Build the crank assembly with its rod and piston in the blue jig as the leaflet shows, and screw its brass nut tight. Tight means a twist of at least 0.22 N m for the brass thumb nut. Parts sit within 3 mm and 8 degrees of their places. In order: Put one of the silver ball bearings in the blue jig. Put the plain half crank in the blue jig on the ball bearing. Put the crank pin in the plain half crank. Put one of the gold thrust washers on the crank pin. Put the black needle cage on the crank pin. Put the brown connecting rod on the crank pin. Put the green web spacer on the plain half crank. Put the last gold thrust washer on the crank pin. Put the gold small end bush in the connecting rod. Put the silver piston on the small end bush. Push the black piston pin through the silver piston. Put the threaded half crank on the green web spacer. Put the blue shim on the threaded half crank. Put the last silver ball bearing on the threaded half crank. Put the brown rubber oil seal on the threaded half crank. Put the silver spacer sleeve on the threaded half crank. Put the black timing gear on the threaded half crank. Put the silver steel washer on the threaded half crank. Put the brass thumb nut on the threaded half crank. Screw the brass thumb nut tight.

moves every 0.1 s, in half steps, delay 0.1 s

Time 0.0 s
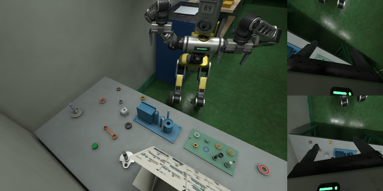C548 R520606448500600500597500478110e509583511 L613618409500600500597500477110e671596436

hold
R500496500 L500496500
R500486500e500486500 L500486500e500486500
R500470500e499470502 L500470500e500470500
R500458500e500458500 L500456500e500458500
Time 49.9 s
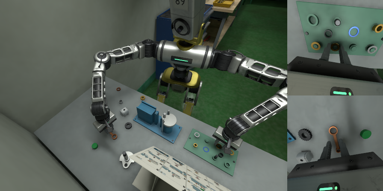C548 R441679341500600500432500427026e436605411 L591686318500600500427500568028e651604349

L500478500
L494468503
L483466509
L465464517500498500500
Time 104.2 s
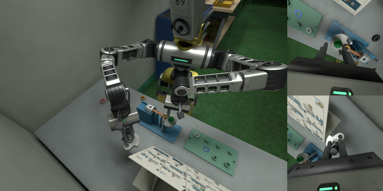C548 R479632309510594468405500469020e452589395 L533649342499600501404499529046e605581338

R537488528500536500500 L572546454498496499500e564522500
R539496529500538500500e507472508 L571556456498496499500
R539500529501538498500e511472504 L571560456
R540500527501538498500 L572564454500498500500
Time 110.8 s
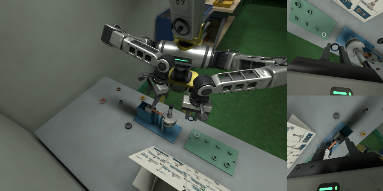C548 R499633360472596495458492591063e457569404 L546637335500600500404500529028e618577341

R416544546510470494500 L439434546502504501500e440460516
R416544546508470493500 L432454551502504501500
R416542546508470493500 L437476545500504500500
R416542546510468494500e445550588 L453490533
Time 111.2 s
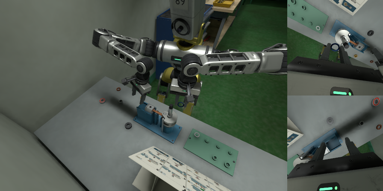C548 R481642370478598496438489578063e439579419 L533623345500600500405500532028e606569344

R417544545508468493500e457550591 L473498519
R419544546506468494500
R419546546506468494500
R417546545505468496500
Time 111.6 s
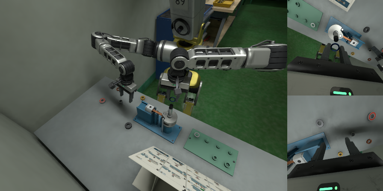C548 R463651379484599497421489560063e429590439 L527622350500600500405500533028e599567345

R417546545503468495500
R416546546504468493500 L500500500500502500500
R416546546506468494500
R417546545505468496500
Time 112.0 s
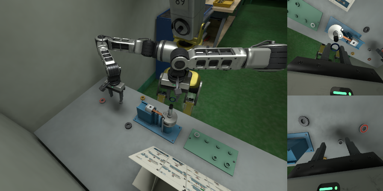C548 R445661389490599497409492540063e427604459 L527622350500600500406500533028e599567345

R419546546503468495500
R419546546503468495500
R419544546503468495500
R421542542504470493500
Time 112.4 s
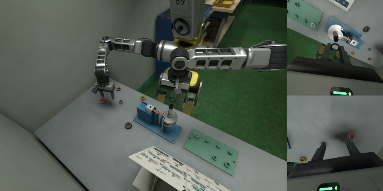C548 R428671399495600498402496517063e430611472 L527622350500600500406500533028e599567345

R433536536503474495500
R454526524501482498500
R476514514501490498500
hold
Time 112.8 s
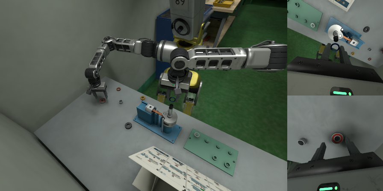C548 R414679407500600500400500499063e432613476 L527622350500600500406500533028e599567345

hold
R500498500
hold
hold
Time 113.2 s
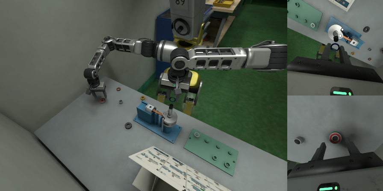C548 R413680407501600500400501497063e432613476 L527622350500600500406500533028e599567345

hold
L497504489
L493510480
L493520480
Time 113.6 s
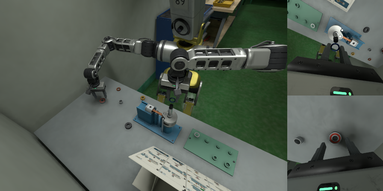C548 R413679407500600500400500497063e432613476 L526623349500600500406500533028e599567345

L496528486
L497532494
R500502500 L499534497
R500512500 L500536500
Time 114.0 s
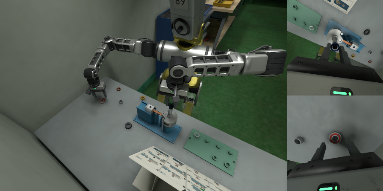C548 R413680407500600500400500497063e432613476 L525629346500600500406500533028e597570343

R500524500 L500536500
R500538500 L500540500
R500546500 L500548500
R498538499 L500552500
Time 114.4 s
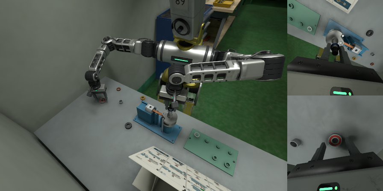C548 R413686407501600500400501497063e431613475 L525637346500600500406500533028e597573342

R500524500499498502460 L502550501
R500510500499498502460 L500538500
R500502500500500500460 L500526500
R500500500500500500490 L500512500
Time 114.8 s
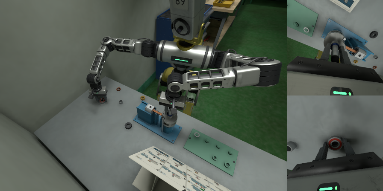C548 R413690407500600500400500496046e431613474 L525647346500600500406500533028e596577339

R500500500500500500490
R500500500500500500490
hold
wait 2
L500500500500500500514
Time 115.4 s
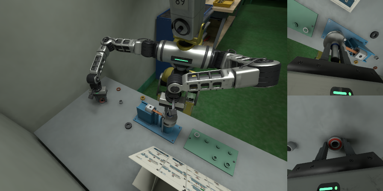C548 R413690407500600500400500497046e431613474 L525647346500600500406500533028e596578339

L500500500500500500510
hold
hold
R500492500 L500492500
R500478500 L500480500
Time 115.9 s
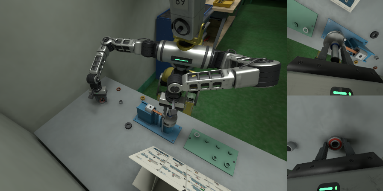C548 R413690407500600500400500497046e431613474 L525647346500600500406500533038e596578339

R504468498 L500454500
R516464493 L500428500e506466517
R532462484 L500412500
R553458473500498500500 L501412498
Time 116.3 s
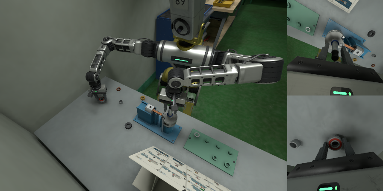C548 R414684407500600500400500497046e431613475 L525638346500600500406500533038e597574341

R571456465500496500500 L510428490
R581454459 L523450476
R585452456501496498500 L539476460500496500500
R585452456501496498500 L550500445
